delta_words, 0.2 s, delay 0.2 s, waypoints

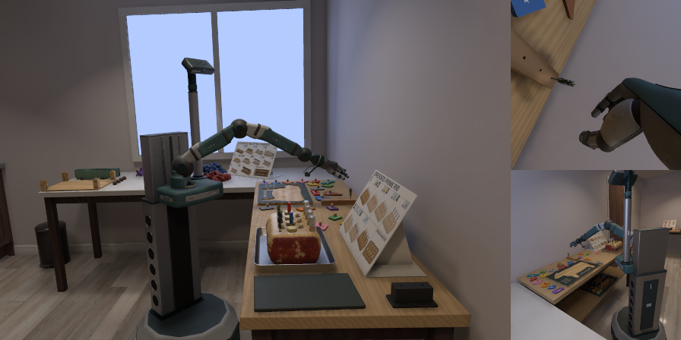R 445 398 1824, 67 52 -52, 62 -1 79, 17, tips 15 25 124, 15 69 125, 6 43 74. Base. Camera 559, -1 19 98, 100 3 0

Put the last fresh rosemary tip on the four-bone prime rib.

R right 41 down 8 away 61 tipnear 2 ccw 5 tipright 3t500500500i500500500m501501499 B500500501
